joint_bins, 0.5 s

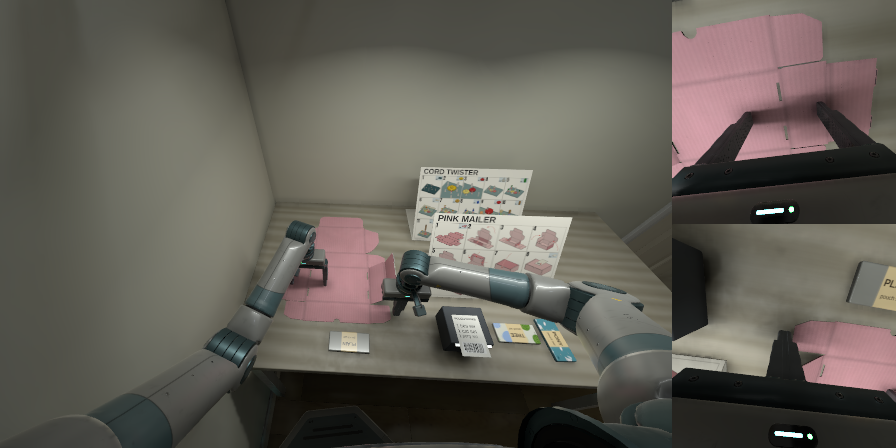R joints 39 45 -74 111 -130 82 -108, 448 -234 24, 0 0 -100, 14 99 0, 0. L joints 28 -2 -28 77 11 -102 21, 590 52 15, 0 0 -100, 14 99 0, 110. Torso joints 881. Base. Camera 126 -8 806, 68 -6 -73, -9 -100 0

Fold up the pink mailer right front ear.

129 124 127 127 127 130 131 0 128 128 128 128 128 128 128 219 128 128 128 128
